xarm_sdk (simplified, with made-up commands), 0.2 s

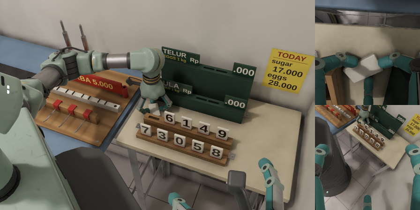R 298 -209 414, 32 68 -66, 79 -58 -21, 142, tips 0 -82 147, 71 41 147, -71 41 147. L 484 346 5, -1 0 -100, 39 92 0, 40, tips 0 29 133, 25 -12 132, -25 -12 133. Base. Camera 131 -311 836, 33 59 -74, 84 -54 -5
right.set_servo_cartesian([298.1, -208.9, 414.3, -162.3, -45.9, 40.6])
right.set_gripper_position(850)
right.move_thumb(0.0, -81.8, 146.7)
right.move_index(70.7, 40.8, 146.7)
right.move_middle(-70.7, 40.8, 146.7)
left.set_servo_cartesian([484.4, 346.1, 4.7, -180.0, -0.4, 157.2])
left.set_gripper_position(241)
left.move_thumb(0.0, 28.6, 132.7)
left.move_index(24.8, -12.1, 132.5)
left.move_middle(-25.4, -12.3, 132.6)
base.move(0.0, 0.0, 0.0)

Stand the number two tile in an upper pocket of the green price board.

right.set_servo_cartesian([298.0, -209.0, 414.3, -162.3, -45.9, 40.6])
left.set_servo_cartesian([485.6, 349.3, 4.4, -180.0, -0.4, 157.3])
left.set_gripper_position(153)
left.move_thumb(0.0, 26.6, 132.0)
left.move_index(16.0, -9.7, 128.8)
left.move_middle(-16.4, -10.3, 128.6)
base.move(-0.2, 0.0, 0.0)
